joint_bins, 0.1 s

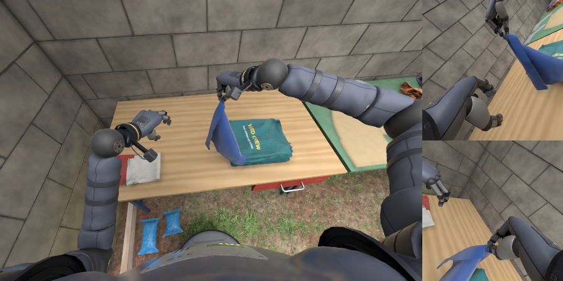R joints 77 46 -79 110 54 -49 36, 580 -85 1203, 21 16 -97, 78 57 26, 0, tips 11 40 125, 17 50 125, 6 45 63, -10 43 56, -22 42 51. L joints 7 13 -7 127 26 -71 -15, 514 142 1127, 39 -9 -92, -77 51 -38, 48, tips 15 -16 124, 23 -80 125, 6 -79 125, -10 -40 66, -21 -39 59. Torso joints 896. Base. Head -5 55. Camera 122 -7 1596, 57 -5 -82, -9 -100 0

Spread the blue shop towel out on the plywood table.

128 128 128 128 128 128 128 0 128 128 128 128 128 128 128 128 128 128 128 128 128 128 128 124 124 117 130 101 130 144 109 128 128 128 128 129 128 128 129 128 128 128 128 128 128 128 128 128 128 128 128 128
